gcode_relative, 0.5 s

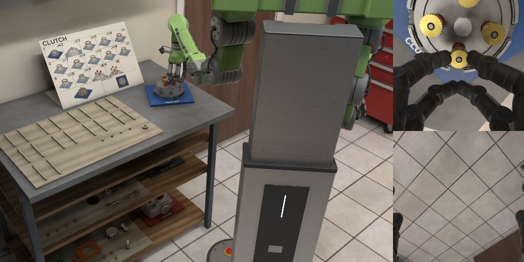R 350 -297 85, 0 0 -100, 0 100 0, 126, tips 18 -74 147, 18 74 147, -18 74 147, -18 -74 147. L 528 404 96, 0 0 -100, 92 -38 0, 13, tips 19 14 146, 18 -14 145, -18 -6 145, -18 4 146. Base. Camera -1206 245 976, 83 3 -55, 6 -100 3

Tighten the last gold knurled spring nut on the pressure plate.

T2 G91 G1 X-4.9 Y3.1 Z0.0 A-0.1 B0.0 C-20.2 S0.0
